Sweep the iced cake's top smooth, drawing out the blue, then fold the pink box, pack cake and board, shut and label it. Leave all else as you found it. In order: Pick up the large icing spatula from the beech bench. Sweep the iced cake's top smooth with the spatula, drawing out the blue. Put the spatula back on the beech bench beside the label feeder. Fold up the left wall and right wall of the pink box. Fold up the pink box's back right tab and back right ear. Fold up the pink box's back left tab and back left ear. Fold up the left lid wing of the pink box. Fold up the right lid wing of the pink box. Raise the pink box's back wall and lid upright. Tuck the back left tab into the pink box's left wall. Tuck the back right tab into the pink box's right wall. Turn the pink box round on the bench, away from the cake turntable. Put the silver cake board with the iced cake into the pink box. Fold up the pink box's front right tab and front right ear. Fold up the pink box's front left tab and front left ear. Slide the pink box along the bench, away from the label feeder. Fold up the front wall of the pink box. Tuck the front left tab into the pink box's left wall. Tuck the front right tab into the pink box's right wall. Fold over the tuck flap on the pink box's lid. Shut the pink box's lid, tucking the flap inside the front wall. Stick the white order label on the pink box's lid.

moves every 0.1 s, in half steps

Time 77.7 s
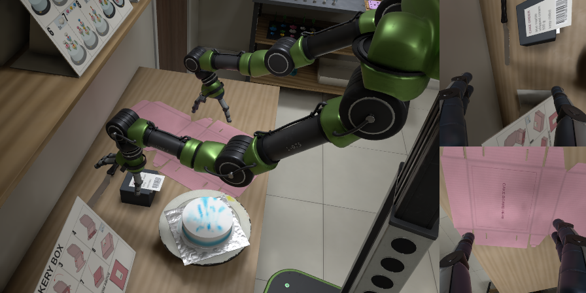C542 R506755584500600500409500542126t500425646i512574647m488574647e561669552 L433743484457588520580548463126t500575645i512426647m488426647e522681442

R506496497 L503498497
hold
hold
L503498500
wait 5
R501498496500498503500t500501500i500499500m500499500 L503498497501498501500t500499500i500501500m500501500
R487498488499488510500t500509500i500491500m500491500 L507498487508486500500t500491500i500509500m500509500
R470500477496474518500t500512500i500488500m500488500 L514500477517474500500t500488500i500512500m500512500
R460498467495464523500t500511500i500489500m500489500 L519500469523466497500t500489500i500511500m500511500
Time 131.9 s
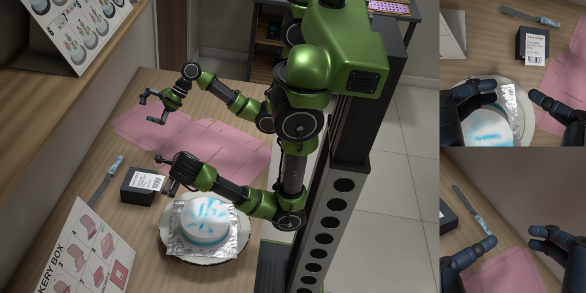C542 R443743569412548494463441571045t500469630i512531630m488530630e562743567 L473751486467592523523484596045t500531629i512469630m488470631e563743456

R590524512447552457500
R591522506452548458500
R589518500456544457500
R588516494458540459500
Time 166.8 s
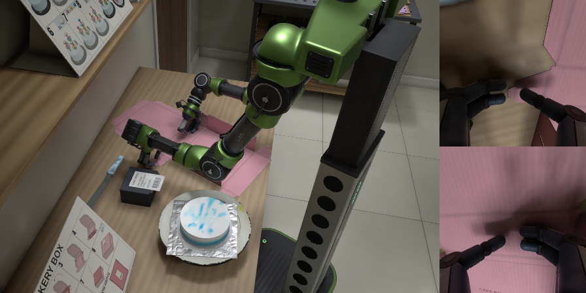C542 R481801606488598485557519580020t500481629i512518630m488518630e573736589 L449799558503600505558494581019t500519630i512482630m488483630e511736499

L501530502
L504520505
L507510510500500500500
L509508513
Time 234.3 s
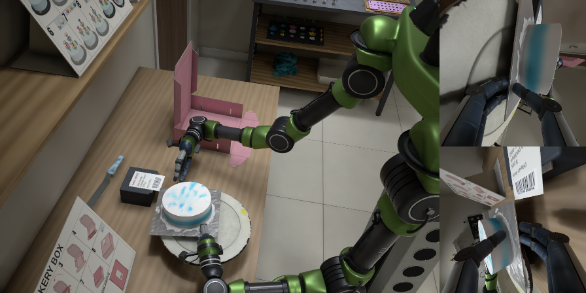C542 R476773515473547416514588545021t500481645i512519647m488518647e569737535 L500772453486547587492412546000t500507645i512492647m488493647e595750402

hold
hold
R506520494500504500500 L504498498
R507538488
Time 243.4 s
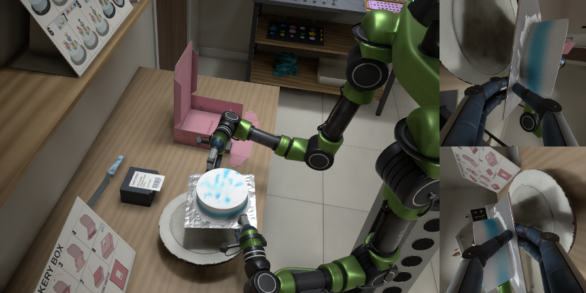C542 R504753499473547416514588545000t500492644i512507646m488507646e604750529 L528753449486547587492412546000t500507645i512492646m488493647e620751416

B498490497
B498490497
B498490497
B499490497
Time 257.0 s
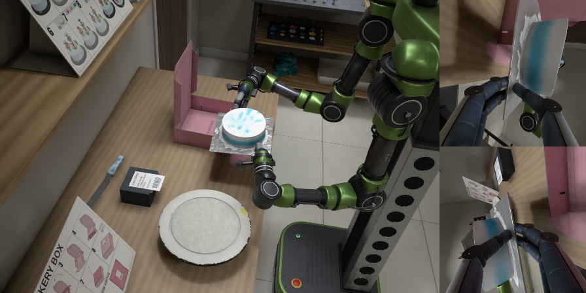C542 R528753580462547420520588542000t500491645i512506646m488506646e631750597 L546753527497547588498412547000t500507645i512492646m488493646e633751483

B499499500
B499497499
B499496499
B499495499
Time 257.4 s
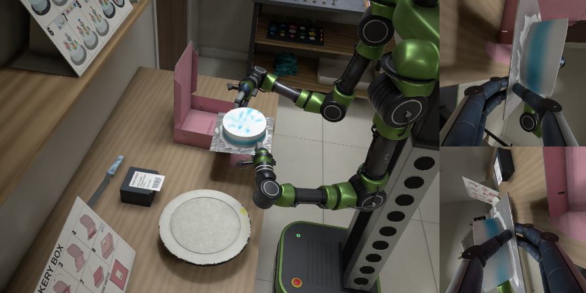C542 R529753581462547420520588542000t500491645i512506646m488506646e632750598 L547753528497547588498412547000t500507645i512492646m488493646e634751484

B499494498
B499493498
B499493498
B499492498
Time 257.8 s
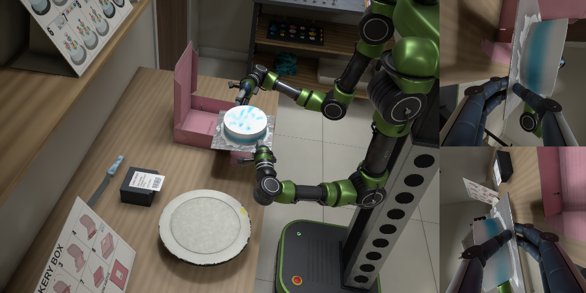C542 R530753585462547420520588542000t500491645i512506646m488506646e633750601 L548753532498547588499412547000t500507645i512492646m488493646e634751487

B498491497
B498491497
B498491497
B498490498
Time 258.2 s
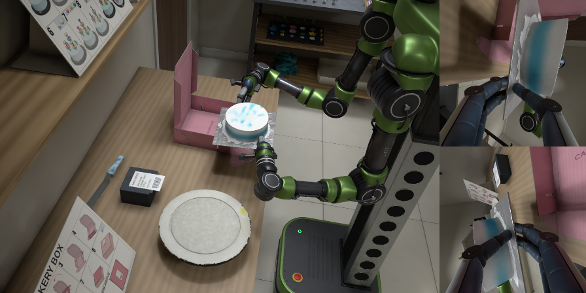C542 R532753590461547421521588542000t500491645i512506646m488506646e635750605 L549753536498547588499412547000t500507645i512492646m488493646e635751491

B498489498
B498489497
B498490497
B498490497
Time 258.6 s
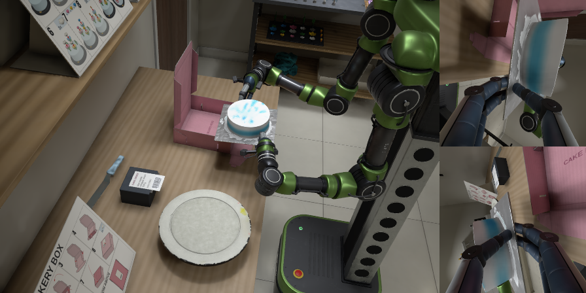C542 R534753595461547421521588542000t500491645i512506646m488506646e637750609 L551753542499547588499412547000t500507645i512492646m488493646e637751496

B498490497
B498490497
B499491498
B499492498
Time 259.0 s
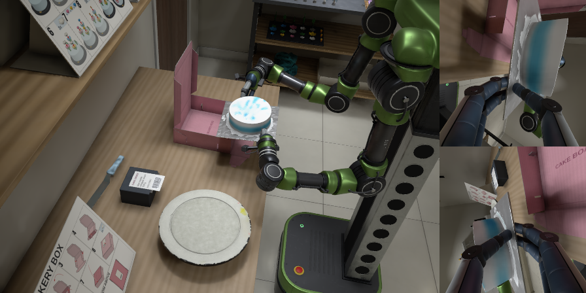C542 R536753600460547421521588542000t500491645i512506646m488506646e639750613 L552753546500547588500412547000t500507645i512492646m488493646e638751500

B498493498
B498493498
B499494498
B499495498
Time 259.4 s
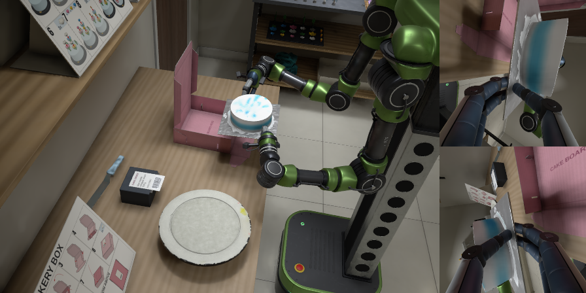C542 R538753604459547422522588542000t500491645i512506646m488506646e641750616 L554753550500547588500412547000t500507645i512492646m488493646e639751503

B499496499
B500497500
hold
B500499499
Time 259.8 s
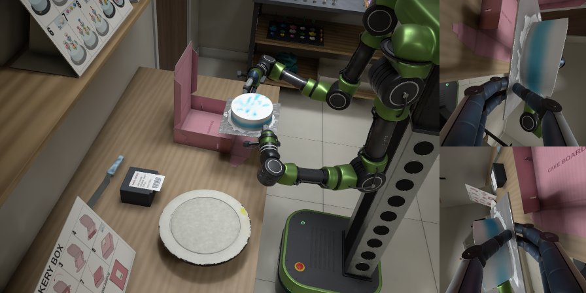C542 R538753605459547422522588542000t500491645i512506646m488506646e641750618 L554753551501547588500412547000t500507645i512492646m488493646e639751504

hold
hold
B500499500
hold
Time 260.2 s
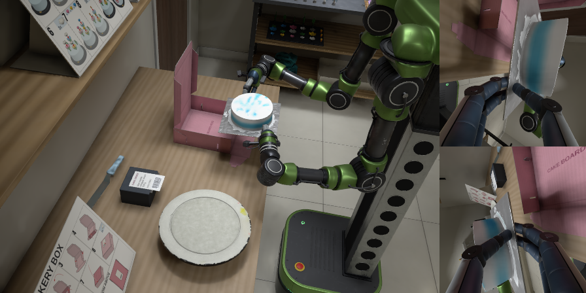C542 R538753606459547422522588542000t500491645i512506646m488506646e642750618 L554753552501547588500412547000t500507645i512492646m488493646e639751504

B499498500
hold
B500498499
B500497499
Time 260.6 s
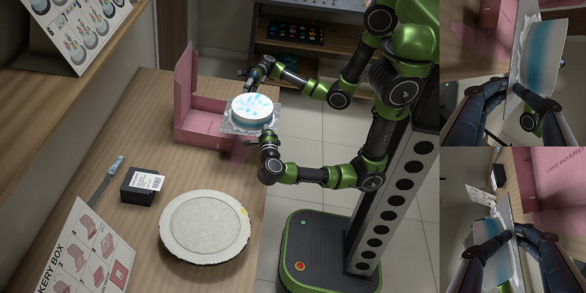C542 R539753607459547422522588542000t500491645i512506646m488506646e642750619 L554753552501547588500412547000t500507645i512492646m488493646e639751505

B499497499
B499497499
B500496499
B500496499
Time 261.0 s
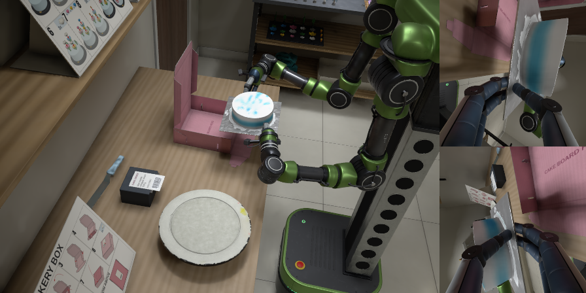C542 R539753608459547422522588541000t500491645i512506646m488506646e643750620 L555753554501547588501412547000t500507645i512492646m488493646e640751507

B499496499
B499496499
B499496499
B499495499
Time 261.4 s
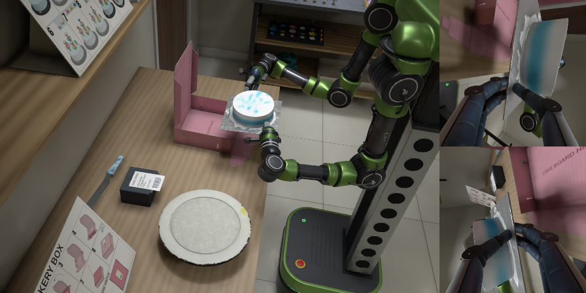C542 R540753610459547422522588541000t500491645i512506646m488506646e644750622 L556753556501547588501412547000t500507645i512492646m488493646e640751508

B499495499
B499495499
B499495498
B499495498
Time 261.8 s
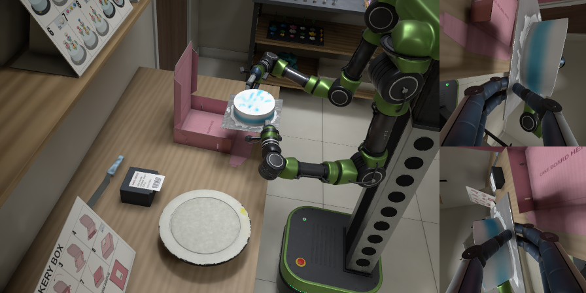C542 R541753613458547422522588541000t500491645i512506646m488506646e645750624 L557753559502547588501412547000t500507645i512492646m488493646e641751510

B499495498
B499495499
B499494499
B499494499
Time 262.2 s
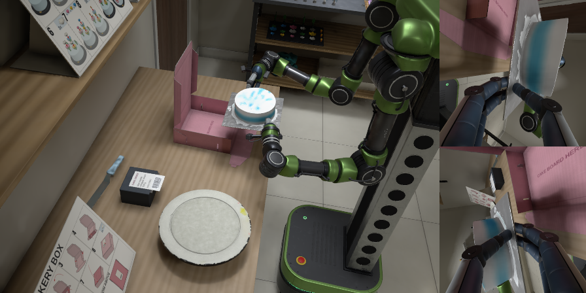C542 R542753616458547422522588541000t500491645i512506646m488506646e646750626 L557753561502547588501412547000t500507645i512492646m488493646e642751513

B499495498
B499495498
B499495499
B499495499
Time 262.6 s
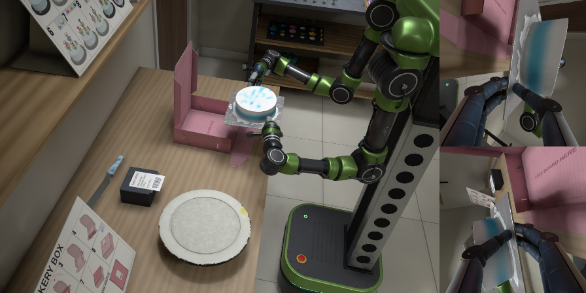C542 R544753618458547423523588541000t500491645i512506646m488506646e648750629 L558753564503547588501412547000t500507645i512492646m488493646e643751515

B499495498
B499495498
B499495499
B499495499
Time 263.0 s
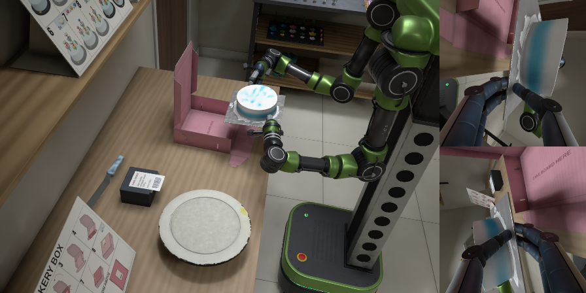C542 R545753621457547423523588541000t500491645i512506646m488506646e649750631 L559753567503547588501412547000t500507645i512492646m488493646e643751517

B499496499
B499496499
B500496499
B500496499
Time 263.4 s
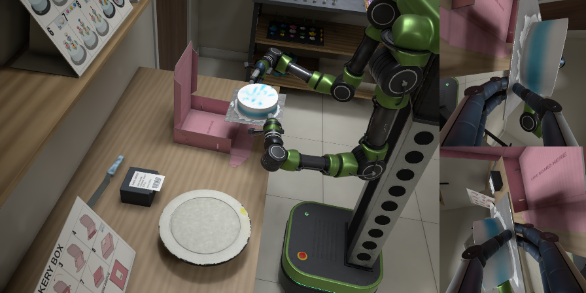C542 R546753623457547423523588541000t500491645i512506646m488506646e650750632 L560753568503547588502412547000t500507645i512492646m488493646e644751519

B499497499
B499497499
hold
B500498500
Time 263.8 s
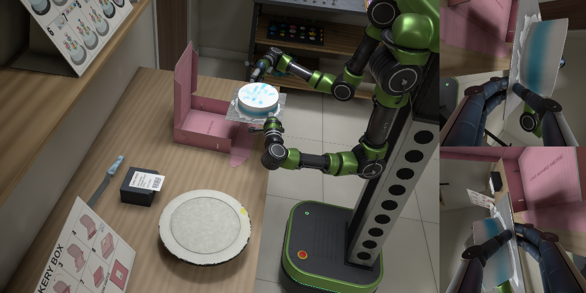C542 R547753625457547423523588541000t500491645i512506646m488506646e650750634 L561753570503547588502412547000t500507645i512492646m488493646e644751520

B500498499
B500498499
hold
B499499500
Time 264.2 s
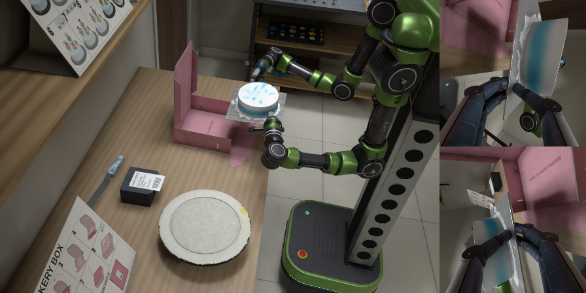C542 R547753625457547423523588541000t500491645i512506646m488506646e651750634 L561753571504547588502412547000t500507645i512492646m488493646e644751521

hold
B500499500
B499495499
B498490497
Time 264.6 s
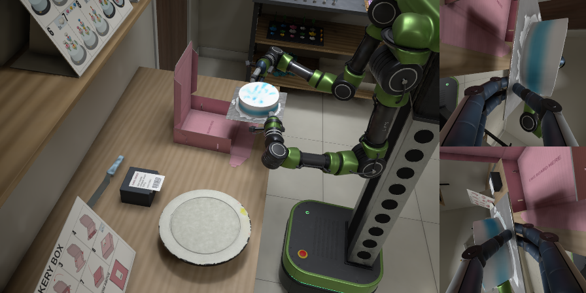C542 R547753626457547423523588541000t500491645i512506646m488506646e651750635 L561753571504547588502412547000t500507645i512492646m488493646e645751522

B498490497
hold
hold
hold
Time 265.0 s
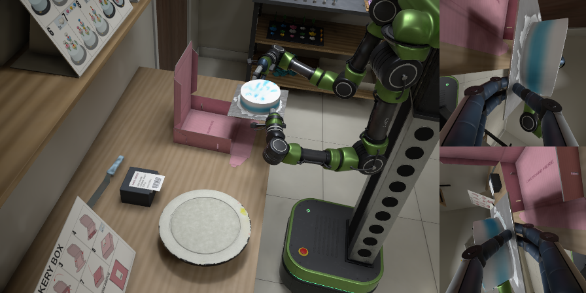C542 R549753630456547423523589540000t500491645i512506646m488506646e653750638 L563753576504547588502412547000t500507645i512492646m488493646e646751524

hold
hold
hold
hold
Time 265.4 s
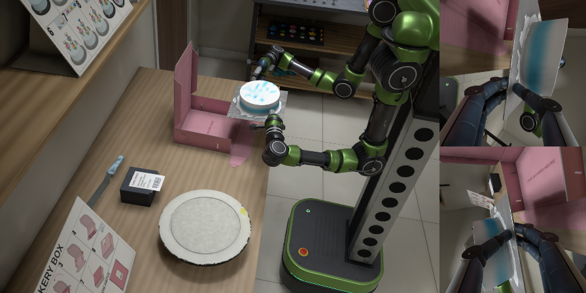C542 R549753629456547423523588541000t500491645i512506646m488506646e653750638 L562753574504547588502412547000t500507645i512492646m488493646e646751524

E501497
E505488
E507481
E506483
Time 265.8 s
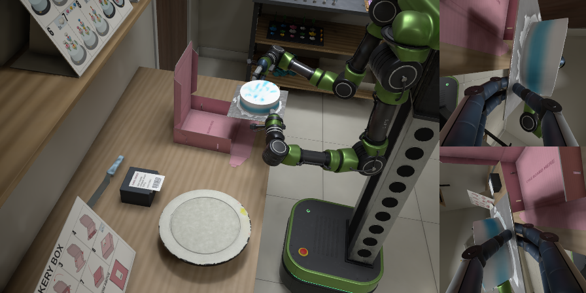C542 R549753629456547423523588541000t500491645i512506646m488506646e653750638 L563753575504547588502412547000t500507645i512492646m488493646e646751524

hold
hold
hold
hold
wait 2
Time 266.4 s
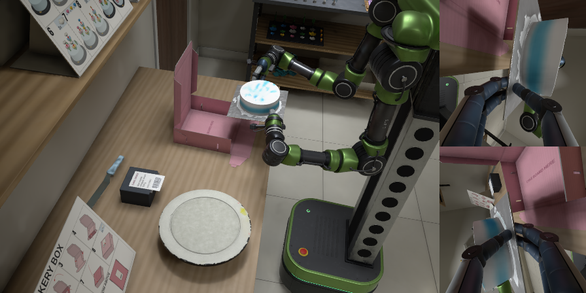C542 R549753629456547423523588541000t500491645i512506646m488506646e653750638 L563753575504547588502412547000t500507645i512492646m488493646e646751524

R502506499 L499506498
R502514499 L499516498
R500530500t500514494i500480488m500482489 L498532499
R499544498500502500500 L496544499498502501500
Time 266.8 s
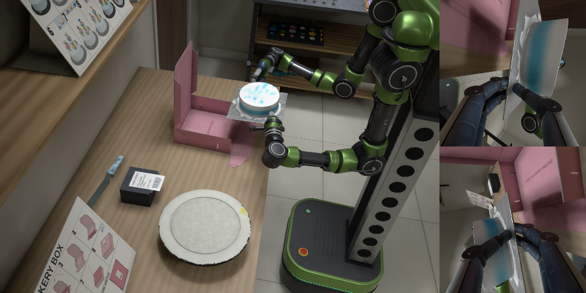C542 R549756629456547423523588541000t500491645i512506646m488506646e653750638 L562756575504547588502412547000t500507645i512492646m488493646e645751524

R499562498 L495562497
R499576498 L495574497
R502586499 L498586499
R502590499 L502592499
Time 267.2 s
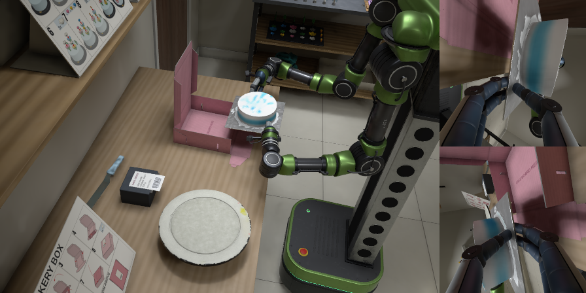C542 R548769629455546423524589540000t500491645i512506646m488506645e653750638 L561769574505547588502412547000t500507645i512492646m488493646e644751524

R502592499 L502592499
R502588499 L504590499
R504580499 L504582499
R504572499 L502572499
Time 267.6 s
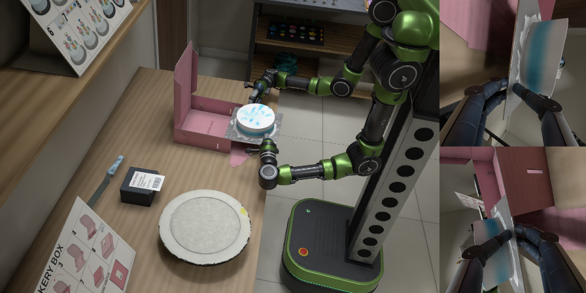C542 R548784629455546423524589540000t500491645i512506646m488506645e650750639 L561784574505547588502412547000t500507645i512492646m488493646e642751524

R502560499 L502560499
R502550499 L502550499
R502536499 L502538499
R502526499t500511496i500485492m500486493 L502528499500500500500t500489495i500518490m500518490
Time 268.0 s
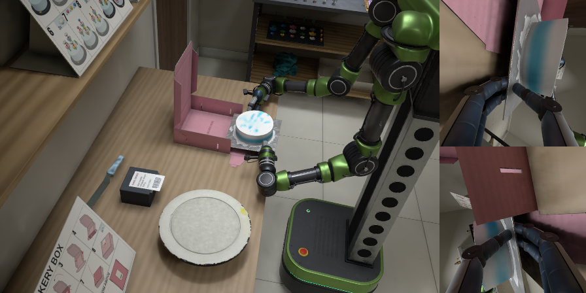C542 R548793629455546424524589540000t500491645i512506646m488506645e647749640 L561793574505547588502412547000t500507645i512492646m488493646e639751523

R501514498502498499500t500504499i500495498m500495498 L502512501500498500500t500496498i500506497m500506497
R501502498500496500500t500499500i500501500m500501500 L502502501500496500500t500501500i500499500m500499500
R501494496t500498500i500502500m500502500 L503494503t500502500i500498500m500498500
R501492496t500499500i500498499m500499499 L503492503499498502500i500501499m500500499
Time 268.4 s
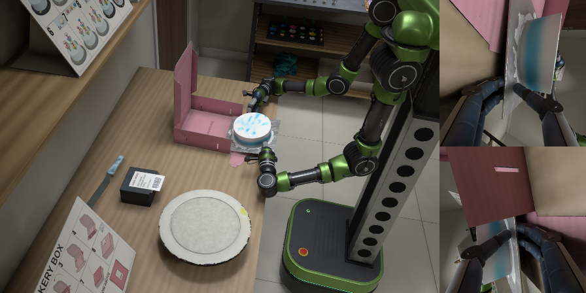C542 R548794629457546423523589540003t500489645i512511648m488509647e646748641 L561794575504547588502412547004t500509645i512487647m488490647e639751524

R501494498502498499500t500498500i500499499m500500499 L502494501496500501500t500503500i500501499m500499499
R501496502506500498500t500493500i500505498m500506499 L502496499494500502500t500508500i500496499m500493499
R502498506509500496500i500508498m500509499 L499498496492500500500t500508501i500494499m500491500
R502500508513500495500i500507498m500509500 L498500492488500501500i500495499m500492500
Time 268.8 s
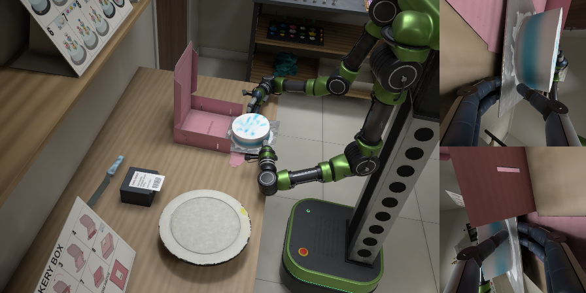C542 R548793629458550424524587543014t500484645i512515646m488515646e646749641 L561793575503550587502413550017t500516645i512481647m488483647e640751524

R503502512514500492500i500506499 L499502488484500500500i500497499m500495500
R505504513514500492500t500499501i500505500m500505501 L498502486482500501500t500502500i500498499m500499500
R505506513514500492500i500505501m500505501 L499504488484500500500
R505506513513500493500 L497504488486500502500m500501500
